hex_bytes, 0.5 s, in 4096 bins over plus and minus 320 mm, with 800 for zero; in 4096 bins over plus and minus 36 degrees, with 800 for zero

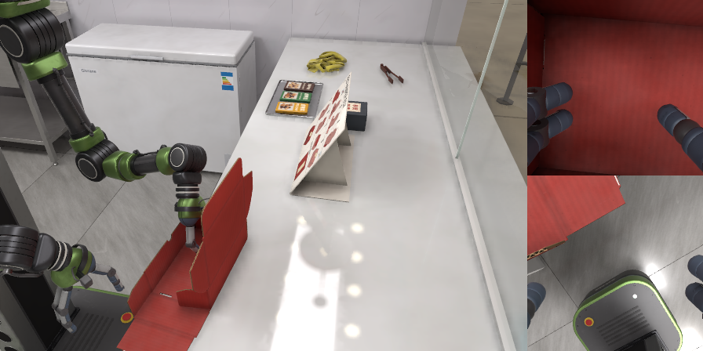R -391 780 574, 18 98 -11, -63 4 -77, 110, tips 0 -64 146, 12 63 147, -12 63 146. L -166 811 801, 27 96 -4, -32 5 -94, 66, tips 0 42 146, 12 -41 146, -12 -41 146. Base. Camera 1661, -1 60 80, 100 1 0

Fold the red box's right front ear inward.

7FA8019158008008002058008008008008008008008008007C58118CF8008008007A8800800800800800800800800800800800800
